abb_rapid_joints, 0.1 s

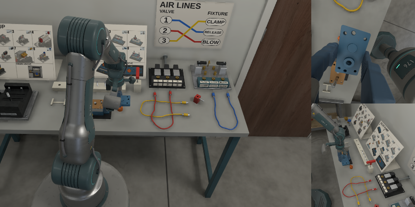R joints -6 21 121 -2 41 -101, 462 37 982, -6 -2 -100, -95 -31 6, 59. Torso joints 214. Camera -330 -312 1928, 66 14 -73, 27 -96 6
MoveAbsJ [-5.6,21.4,121.0,-1.6,41.0,-101.4], vmax, fine, tool0;
g_MoveTo 59.3;
Set_torso [214.3];

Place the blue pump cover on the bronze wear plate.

MoveAbsJ [-12.0,20.2,119.8,-0.5,43.0,-95.4], vmax, fine, tool0;
g_MoveTo 49.4;
